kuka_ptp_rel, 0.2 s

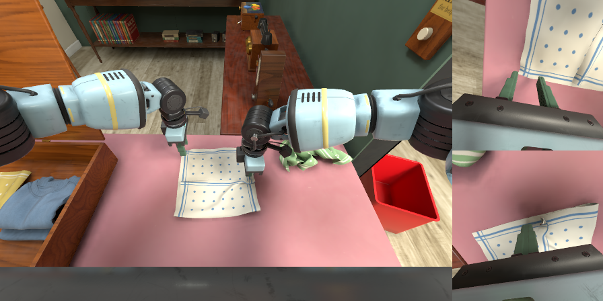R joints 115 19 -113 92 -90 66 -19, 495 -73 23, -1 1 -100, -100 -3 1, 0. L joints 113 24 -107 76 92 -72 -36, 583 145 44, 1 -1 -100, -100 -3 -1, 38. Torso joints 416. Base. Head 0 52. Camera 184 0 535, 62 0 -79, 0 -100 0

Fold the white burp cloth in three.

R: PTP_REL {A1 0.82, A2 -0.10, A3 1.04, A4 -1.75, A5 1.59, A6 1.32, A7 -2.11}
R: GRIP(0.3)
